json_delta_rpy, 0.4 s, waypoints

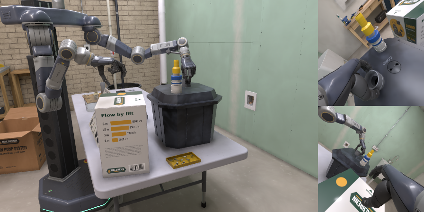R 420 -141 935, 30 29 -91, 66 63 42, 67, tips 15 6 125, 24 88 125, 7 87 125, -10 40 66, -21 39 59. L 656 272 854, -1 0 -100, -49 87 0, 55, tips 15 -12 125, 24 -82 126, 6 -82 125, -10 -41 61, -21 -40 55. Base. Camera 978 -1086 1107, -33 90 -28, 94 33 -4

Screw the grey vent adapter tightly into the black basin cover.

{"right": {"position": {"x": -0.5, "y": 0.3, "z": 0.4}, "rotation": {"roll": -0.2, "pitch": -0.1, "yaw": 0.0}, "thumb": {"thumb_x": 1.0, "thumb_y": -0.8, "thumb_z": -0.8}, "index": {"index_x": 0.0, "index_y": -0.3, "index_z": 0.6}, "middle": {"middle_x": -0.5, "middle_y": -0.2, "middle_z": -0.3}, "ring": {"ring_x": -0.1, "ring_y": 0.0, "ring_z": -0.2}, "little": {"little_x": 0.3, "little_y": 0.0, "little_z": 0.0}}, "left": {"position": {"x": -0.1, "y": -0.4, "z": 0.3}, "rotation": {"roll": 0.2, "pitch": 0.1, "yaw": 41.3}, "grip": 0.62, "thumb": {"thumb_x": 0.2, "thumb_y": 1.8, "thumb_z": 0.0}, "index": {"index_x": 0.0, "index_y": -1.5, "index_z": 0.0}, "middle": {"middle_x": 0.0, "middle_y": -1.4, "middle_z": 0.0}, "ring": {"ring_x": 0.0, "ring_y": 0.0, "ring_z": 2.0}, "little": {"little_x": 0.0, "little_y": 0.0, "little_z": 2.0}}, "base": {"forward": -0.1, "left": 0.2, "turn_left": 0.0}}
